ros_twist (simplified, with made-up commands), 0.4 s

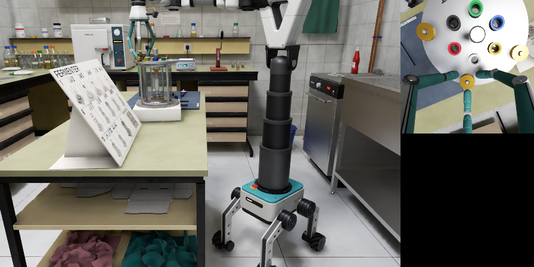R 558 -340 1082, 0 0 -100, 100 -8 0, 37, tips 0 -25 200, 22 13 199, -21 13 200. Base. Camera 1223 870 1157, -61 -74 -30, -77 64 0

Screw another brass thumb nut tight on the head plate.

twist: {linear: {x: 0.000, y: -0.001, z: -0.001}, angular: {x: 0.00, y: 0.00, z: 0.22}}
gripper: {position: 0.026}
thumb: {thumb_x: 0.000, thumb_y: 0.018, thumb_z: 0.001}
index: {index_x: -0.010, index_y: -0.007, index_z: 0.000}
middle: {middle_x: 0.011, middle_y: -0.008, middle_z: 0.000}
cmd_vel: {linear: {x: 0.000, y: 0.000}, angular: {z: 0.000}}
